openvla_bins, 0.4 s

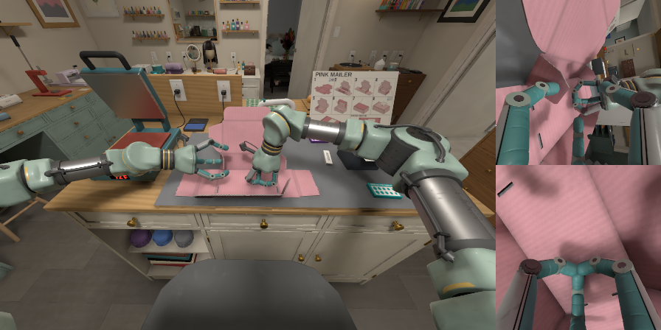R 38 65 591, -20 74 64, 84 -20 50, 0, tips 0 -9 129, 7 2 131, -6 2 130. L -86 -15 557, 88 0 48, 22 -89 -40, 72, tips 0 45 147, 36 -20 146, -39 -23 147. Base. Head 1 41. Camera 1310, 0 -75 -66

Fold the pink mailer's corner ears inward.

128 128 128 128 128 128 0 128 128 128 128 128 128 128 128 128 91 127 117 100 128 128 133 128 128 128 129 127 128 128 128 128 128 128 128 128 128
